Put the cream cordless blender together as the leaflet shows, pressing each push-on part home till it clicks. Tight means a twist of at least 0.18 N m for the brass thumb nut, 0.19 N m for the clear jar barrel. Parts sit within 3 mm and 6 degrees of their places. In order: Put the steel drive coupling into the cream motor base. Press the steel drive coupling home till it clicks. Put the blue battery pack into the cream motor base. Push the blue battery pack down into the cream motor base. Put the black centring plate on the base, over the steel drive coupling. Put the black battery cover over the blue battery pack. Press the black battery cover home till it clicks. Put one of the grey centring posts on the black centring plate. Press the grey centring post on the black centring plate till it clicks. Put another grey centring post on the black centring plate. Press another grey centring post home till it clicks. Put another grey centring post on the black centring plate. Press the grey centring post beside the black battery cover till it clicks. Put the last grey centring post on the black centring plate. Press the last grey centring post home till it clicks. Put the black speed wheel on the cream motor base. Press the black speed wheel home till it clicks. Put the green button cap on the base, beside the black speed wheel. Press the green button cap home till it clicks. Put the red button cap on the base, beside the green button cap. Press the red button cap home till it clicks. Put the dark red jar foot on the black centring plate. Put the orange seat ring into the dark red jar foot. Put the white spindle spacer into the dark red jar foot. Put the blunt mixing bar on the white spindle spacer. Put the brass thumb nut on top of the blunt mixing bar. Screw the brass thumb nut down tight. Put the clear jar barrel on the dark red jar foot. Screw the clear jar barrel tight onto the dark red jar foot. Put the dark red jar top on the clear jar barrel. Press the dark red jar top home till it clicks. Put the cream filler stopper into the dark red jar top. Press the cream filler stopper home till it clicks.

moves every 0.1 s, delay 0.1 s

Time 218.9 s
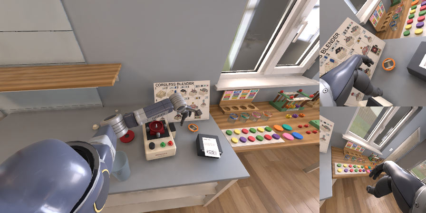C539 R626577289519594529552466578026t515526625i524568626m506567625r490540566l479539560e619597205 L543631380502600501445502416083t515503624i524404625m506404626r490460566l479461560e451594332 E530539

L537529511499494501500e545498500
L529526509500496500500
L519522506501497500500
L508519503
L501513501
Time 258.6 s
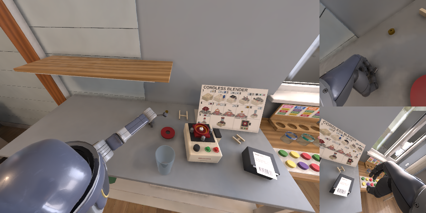C539 R626577289519594529552466578026t515526625i524568626m506567625r490540566l479539560e619597205 L483663398500600500518500402005t518468606i518440607m506457572r490460564l479461557e435614312 E530539

Lm500500497l501499498
L500500498m500500497r500500497l500500498
L502490497499501500500m500500497r500500497l500500498
L507478495500503500500
L520470490501506500500m500500497r500499497l500499498e499492509
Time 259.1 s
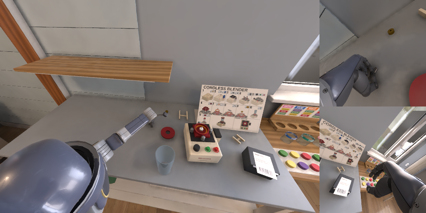C539 R626577289519594529552466578026t515526625i524568626m506567625r490540566l479539560e619597205 L484661397500600499518499402004t518467606i518440607m506456567r490460560l479460554e435614312 E530539

L533469482500510500500e503491512
L540471479500512500500e509492512
L543474478500513500500m500499498r500499499l500499499e512492512
L543476479500515500500e513491514
L543477479500516500500e514491514
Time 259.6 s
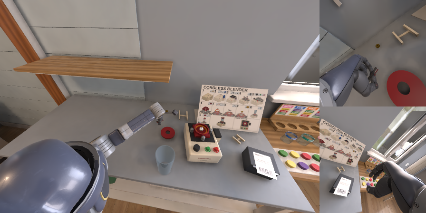C539 R626577289519594529552466578026t515526625i524568626m506567625r490540566l479539560e619597205 L502646389500600500499500400004t518467606i518440608m506456564r490459557l478459552e438610317 E530539

L543477478500516500500r499499499e516490515
L544477478500517499500e517488515
L543477479500518499500e519487515
L543478479500519500500e521486515
L543479479499518500500e524485514
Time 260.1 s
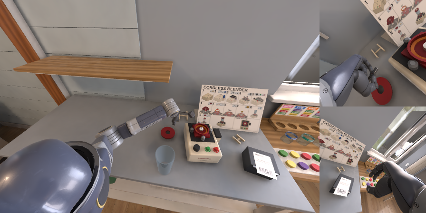C539 R626577289519594529552466578026t515526625i524568626m506567625r490540566l479539560e619597205 L527633377500600501467501406005t518467606i518440608m506455563r489458556l478458551e446604326 E530539

L544480479499518500500e526484513
L544481479500517500500e528485511
L543482479500515499500e530485509
L539487481500512499500e528488506
L531493485500508499500e524491503
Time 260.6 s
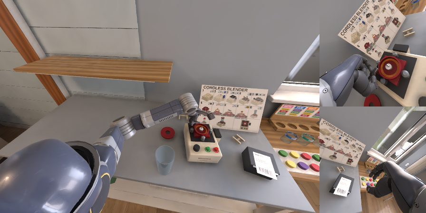C539 R626577289519594529552466578026t515526625i524568626m506567625r490540566l479539560e619597205 L552623366499600500438500422005t518467606i518440608m506455563r489457556l478458551e461595333 E530539

L518502491500504500500
L508508496500502500500
L502507498
L499502499500500499500
hold
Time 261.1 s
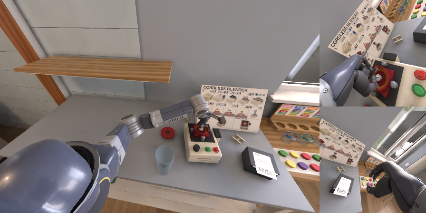C539 R626577289519594529552466578026t515526625i524568626m506567625r490540566l479539560e618597205 L562624362499600500431499428005t518467606i518440608m506455563r489457556l478458551e468593333 E530539

hold
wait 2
L498499500
L497499500
hold
hold
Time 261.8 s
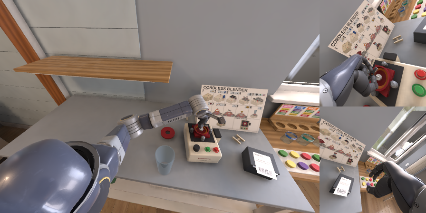C539 R626577289519594529552466578026t515526625i524568626m506567625r490540566l479539560e619597205 L562624362500600500431500427005t518467606i518440608m506455563r489457556l478458551e468594333 E530539

hold
L499505499
L498509498501500499500
L498509498
L498508499
L498509500
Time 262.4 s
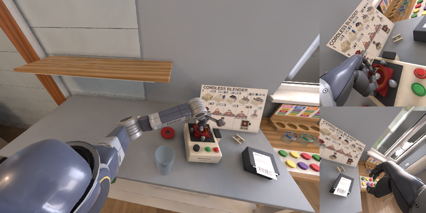C539 R626577289519594529552466578026t515526625i524568626m506567625r490540566l479539560e619597205 L561627362501600501431501427005t518467606i518440608m506455563r489457556l478458551e467596332 E530539

L499509500
L499506499
L499504499
L499502499
hold
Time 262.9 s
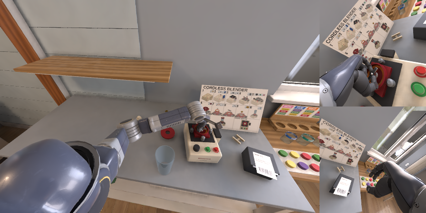C539 R626577289519594529552466578026t515526625i524568626m506567625r490540566l479539560e619597205 L561631362501600501431501427005t518467606i518440608m506455563r489457556l478458551e466598331 E530539

hold
hold
L499500500t500496498i501505497
Lt500499499i500502499
Lt500501500i500499500
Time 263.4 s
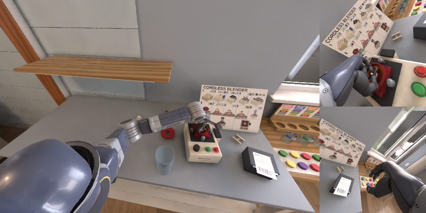C539 R626577289519594529552466578026t515526625i524568626m506567625r490540566l479539560e619597205 L561632362501600501431501427005t518468606i518440607m506455563r489457556l478458551e466598331 E530539

L499498499t500502500i500498500
L499494499t500504500i500497500
L499490499t500505500i500496500
L498486499t499505500i499494500m500501505r500501502l501502502
L499481500m500502507r500502506l500501503
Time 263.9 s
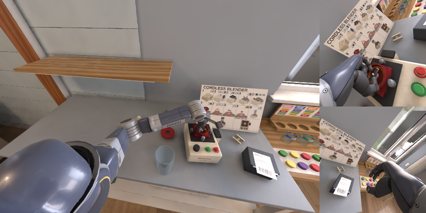C539 R626577289519594529552466578026t515526625i524568626m506567625r490540566l479539560e619597205 L561629362501600501431501427012t518472606i518436608m506455563r489458556l478458551e467598331 E530539

L499479500m500502507r500500505l501502506e503487507
L499482499m500500506r500501503
L498489500m500499505r500500502l500500503
Lr500500502l500500502
L499499499r500500502
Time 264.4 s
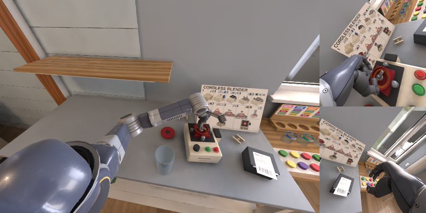C539 R626577289519594529552466578026t515526625i524568626m506567625r490540566l479539560e619597205 L561620362501600501431501427015t517475606i517432608m506457573r490459562l478460557e468593333 E530539

L499499499r500500502
L497498499r500500502l501500501
L488493500501499499500r500500502
L477487501502498498500
L465481503502496498500r500501501
L457477503503495497500
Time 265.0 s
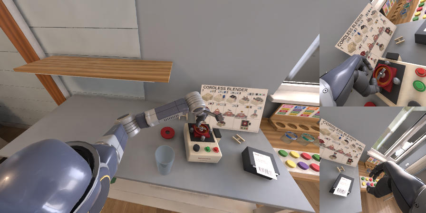C539 R626577289519594529552466578026t515526625i524568626m506567625r490540566l479539560e618597205 L556617362502600502432503426015t517475606i517432608m506456574r490459566l479461559e463593333 E530539

L453475503504495496500e463502496
L453475503504494496500e464500495
L454475502505493497500e467501493
L454475502505493497500e469501491
L454474503505493497500e469500490
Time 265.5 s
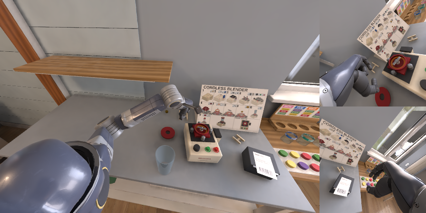C539 R626577289519594529552466578026t515526625i524568626m506567625r490540566l479539560e619597205 L532604364508599511442514420015t517475606i517432608m506456574r490460566l479461559e444595330 E530539

L454475502505493497500e470501488
L455475502506493497500e471500487
L455475502506494497500
L455475502505494497500
L456476502504494497500
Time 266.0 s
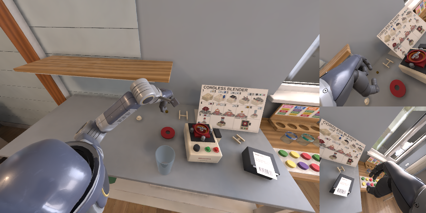C539 R626577289519594529552466578026t515526625i524568626m506567625r490540566l479539560e619597205 L507590365513596523454527415015t517475606i517432608m506456574r490460566l479461559e427596322 E530539

L461479502504495498500
L469482502503497499500e483495490
L478487501502498500500
L485491501
L492495500
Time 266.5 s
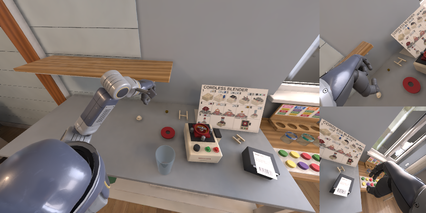C539 R626577289519594529552466578026t515526625i524568626m506567625r490540566l479539560e619597205 L488579367514594531462534414015t517475606i517432608m506456574r490460566l479461559e417595315 E530539

hold
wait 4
L500500498
hold
hold
hold
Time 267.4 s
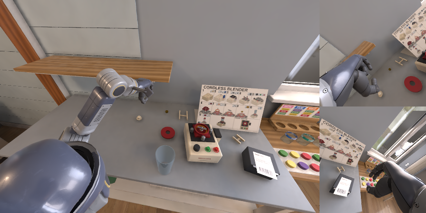C539 R626577289519594529552466578026t515526625i524568626m506567625r490540566l479539560e619597205 L486578367513594531462534414015t517475606i517432608m506456574r490460566l479461559e416595315 E530539

B500500502
L500499499 B500500508
B500500517
B500500527
B501500535
B501499543
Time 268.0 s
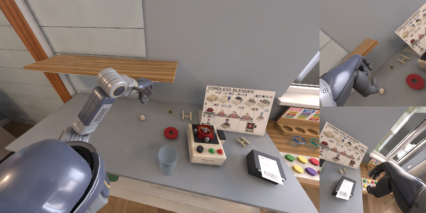C539 R626577289519594529552466578026t515526625i524568626m506567625r490540566l479539560e619597205 L486578367513594531462534414015t517475606i517432608m506456574r490460566l479461559e416594315 E530539

B501499550
B501500557
B501500563
B501499568
B501499572
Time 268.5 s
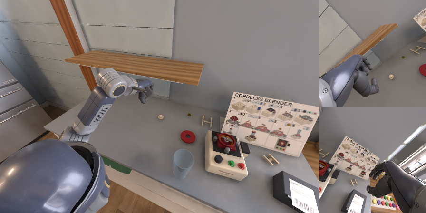C539 R626577289519594529552466578026t515526625i524568626m506567625r490540566l479539560e619597205 L486578367513594531462534414015t517475606i517432608m506456574r490460566l479461559e416594315 E530539

B501500576
B501500578
B501499579
L499500499 B501499579
B501499578
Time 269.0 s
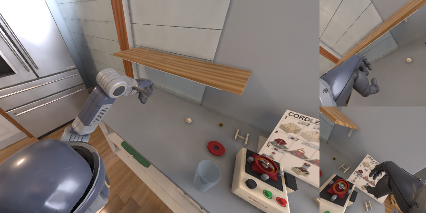C539 R626577289519594529552466578026t515526625i524568626m506567625r490540566l479539560e619597205 L486578367513594531462534414015t517475606i517432608m506456574r490460566l479461559e416594315 E530539

B501499576
B501500573
B501500569
B501499564
B501499558
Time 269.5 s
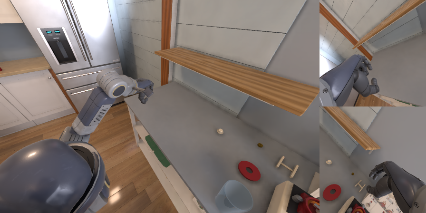C539 R626577289519594529552466578026t515526625i524568626m506567625r490540566l479539560e619597205 L486578367513594531462534414015t517475606i517432608m506456574r490460566l479461559e416595315 E530539

B501500552
B500500545
B500500537
B500500528
B500500519
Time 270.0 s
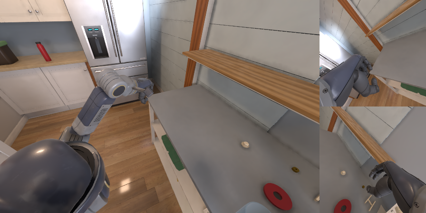C539 R626577289519594529552466578026t515526625i524568626m506567625r490540566l479539560e619597205 L486578367514594531462534414015t517475606i517432608m506456574r490460566l479461559e416595315 E530539

B500499511
hold
hold
hold
hold
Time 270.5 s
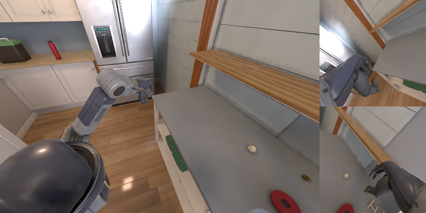C539 R626577289519594529552466578026t515526625i524568626m506567625r490540566l479539560e619597205 L486578367513594531462534414015t517475606i517432608m506456574r490460566l479461559e416595315 E530539

hold
E494500
E475500
E444500
E411500
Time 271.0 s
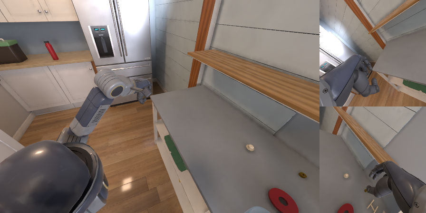C539 R624577293518594529549466580026t515526625i524568626m506567625r490540566l479539560e620597209 L482578366512594531464534413015t517475606i517432608m506456574r490460566l479461559e414595312 E528539

E383500
E366500
E360500
E367500
E387500
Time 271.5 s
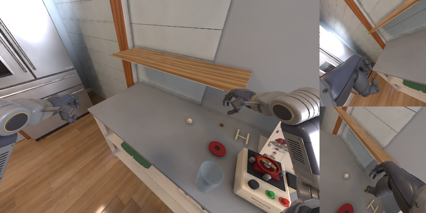C539 R565577352498594534494466594026t515526625i524568626m506567625r490540566l479539560e611597281 L407578330492594533521534408015t517475606i517432608m506456574r490460566l479461559e383595246 E493539

E417500
E452500
hold
hold
hold
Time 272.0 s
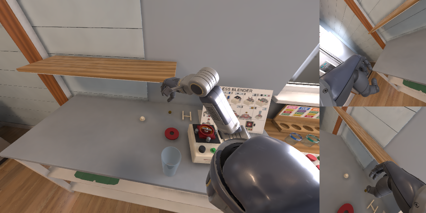C539 R508577367483594530455466583026t515526625i524568626m506567625r490540566l479539560e579597322 L374578280479594526558534426015t517475606i517432608m506456574r490460566l479461559e387595194 E468539

hold
hold
hold
R504509502t500496500i500504500m500505500
R507520505499501500500t500494500i500506500m500507500
R511533509500502500500
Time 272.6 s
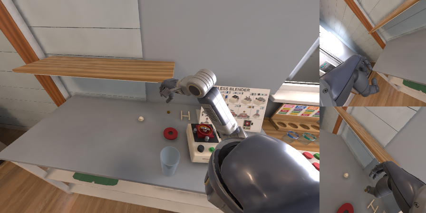C539 R508580368483594529455466583031t515524625i524570626m506570625r490540566l479539560e579598321 L374578279479594526559534426015t517475606i517432608m506456574r490460566l479461559e388595193 E467539

R513544512501504500500
R514548515502505501500e495539458
R514546518502505501500e492533460
R513543524501505500500e490524470
R512539530500504499500e492514484
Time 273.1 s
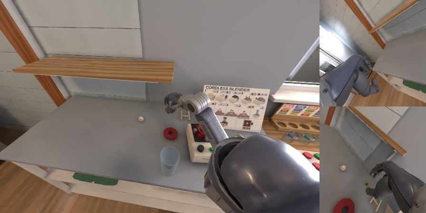C539 R515604377485593532462464585039t515520625i524574626m506574625r490540566l479539560e576617302 L374578279479594526559534426015t517475606i517432608m506456574r490460566l479461559e387595193 E467539

R510536536497501499500e497502501
R507533540494499498500e501491516
R504530542492497496500e502482529
R502529544490496495500e500476537
R500528545489494495500e495471542
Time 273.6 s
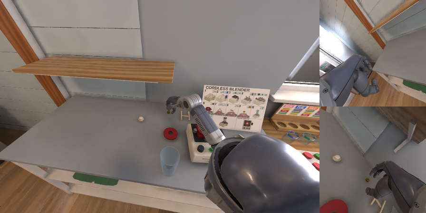C539 R518624399490597522459476588039t515520625i524574626m506574625r490540566l479539560e575616305 L374578279479594526559534426015t517475606i517432608m506456574r490460566l479461559e387595193 E467539

R499527544489493494500e488468544
R499526542490494495500
R498525540492495496500
R497524533495497497500
R497522525497499498500
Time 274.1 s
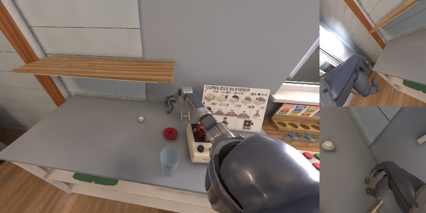C539 R518641421499600502448498586039t515520625i524574626m506574625r490540566l479539560e566600327 L374578279479594526559534426015t517475606i517432608m506456574r490460566l479461559e387595193 E467539

R498519515
R499514506
R499507501
R499501500
R500499499
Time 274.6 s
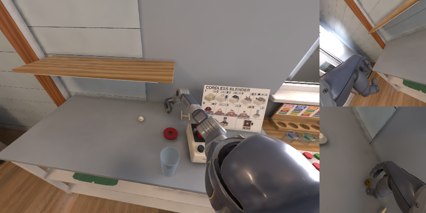C539 R517650427500600500448500585039t515520625i524574626m506574625r490540566l479539560e557597332 L374578279479594526559534426015t517475606i517432608m506456574r490460566l479461559e388595193 E467539

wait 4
R500498499
hold
hold
hold
R502503502t500504500i500498500
R503509505500499500500t500508498i500496499m500498499r500500499l500501499
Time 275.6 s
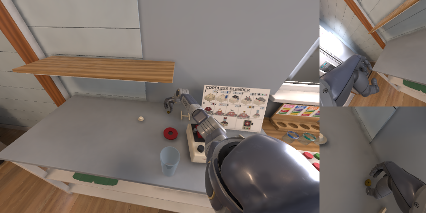C539 R517649427500600500448500585039t515520625i524574626m506574625r490540566l479539560e557597332 L374578279479594526559534426015t517475606i517432608m506456574r490460566l479461559e388595193 E467539

R502513505t500503500i500497500m500497500r499500500l500501500
R501515502t500504499i500497500m500498500
R500513499t501508498i499496499m500497499r500500498l500500498
R500508498t500498500i499500500m500499500r500500501l500499500
R501503499i500502500
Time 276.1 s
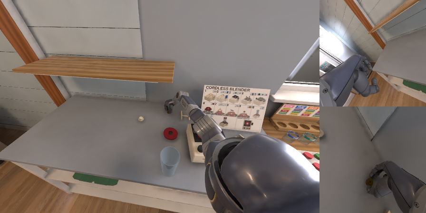C539 R518657429500600500447500585027t515528624i524569625m506571625r490540565l479540559e553596334 L374578279479594526559534426015t517475606i517432608m506456574r490460566l479461559e388595193 E467539

Rr500500501
R500499499
hold
Rt500504500i500496500m500496500
Rt500505500i500495500
R500500499i500495500m500496500
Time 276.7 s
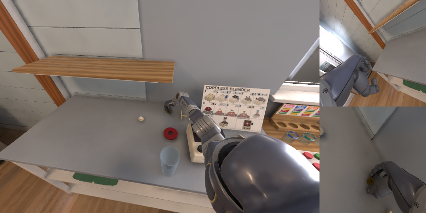C539 R518658429500600500447500585031t515524624i524570625m506570625r490540566l478539559e552596334 L374578279479594526559534426015t517475606i517432608m506456574r490460566l479461559e388595193 E467539

Rt500504500i500495500m500496500
Rt500504500i500495500m500496500
Rt500504500i500495500m500496500
Rt500499500i500500499m500496500
Ri500501500m500495500
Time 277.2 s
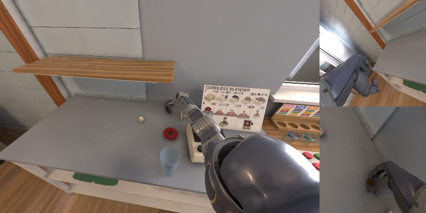C539 R518658430500600500447500585021t515528625i524563626m506564625r490540566l478539559e552596334 L374578279479594526559534426015t517475606i517432608m506456574r490460566l479461559e388595193 E467539

Rt501505499i499496499m500499499
Rt501512497i499493499m500498498r500500498l501501498
R501500498t502517496i499491498m500497498r500500497
Rr500500497l501501497
Rm500495498r500500497
